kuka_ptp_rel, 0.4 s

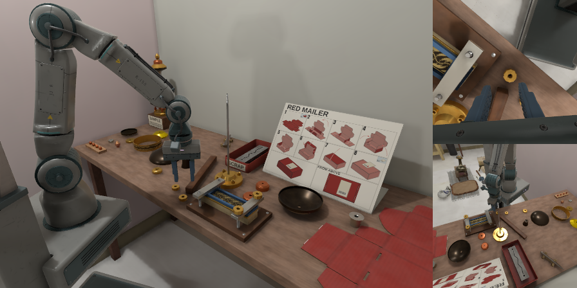R joints 44 8 -20 129 3 45 94, 221 -315 90, -1 0 -100, -35 94 0, 40. Torso joints 375. Base. Camera -451 -653 528, 87 29 -40, 31 -95 -3

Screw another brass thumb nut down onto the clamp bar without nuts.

PTP_REL {A1 0.40, A2 2.79, A3 1.07, A4 3.68, A5 1.46, A6 -6.69, A7 -6.96}
